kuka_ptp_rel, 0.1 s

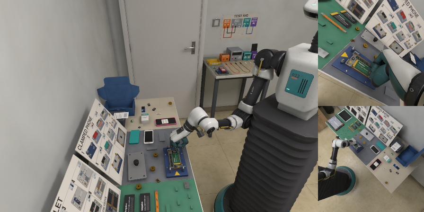R joints 14 1 100 -15 -80 26, 501 -283 76, 0 1 -100, 89 -46 0, 0, tips 21 44 81, 17 49 125, 6 44 74, -10 40 66, -23 39 60. Torso joints 440. Base. Camera 979 297 839, -46 -71 -54, -82 57 -4

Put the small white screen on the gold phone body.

GRIP(17.7)
SET_thumb({thumb_x -2.2, thumb_y -17.0, thumb_z 20.4})
SET_index({index_x 1.9, index_y 18.7, index_z 0.2})
SET_middle({middle_x -1.0, middle_y 12.0, middle_z 22.0})
